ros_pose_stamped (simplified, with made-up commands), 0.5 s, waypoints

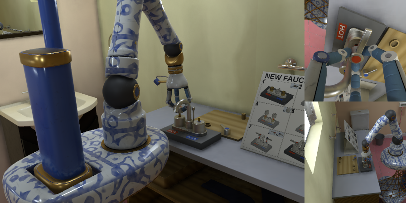R 407 80 117, 0 -8 -100, 98 -19 1, 19, tips 0 -16 145, 17 9 146, -14 9 145. Base. Camera -497 -747 539, 64 70 -30, 72 -69 -7
pose: {position: {x: 0.4073, y: 0.0804, z: 0.1171}, orientation: {x: 0.770, y: 0.637, z: -0.029, w: 0.031}}
gripper: {position: 0.0191}
thumb: {thumb_x: 0.0000, thumb_y: -0.0159, thumb_z: 0.1453}
index: {index_x: 0.0173, index_y: 0.0094, index_z: 0.1458}
middle: {middle_x: -0.0144, middle_y: 0.0091, middle_z: 0.1445}
base: {forward: 0.0000, left: 0.0000, turn_left: 0.000}

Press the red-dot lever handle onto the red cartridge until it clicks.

pose: {position: {x: 0.4074, y: 0.0807, z: 0.1052}, orientation: {x: 0.770, y: 0.637, z: -0.029, w: 0.032}}
gripper: {position: 0.0260}
thumb: {thumb_x: 0.0010, thumb_y: 0.0151, thumb_z: 0.1243}
index: {index_x: -0.0217, index_y: -0.0136, index_z: 0.1088}
middle: {middle_x: 0.0206, middle_y: -0.0109, middle_z: 0.1165}
base: {forward: 0.0000, left: 0.0001, turn_left: 0.000}
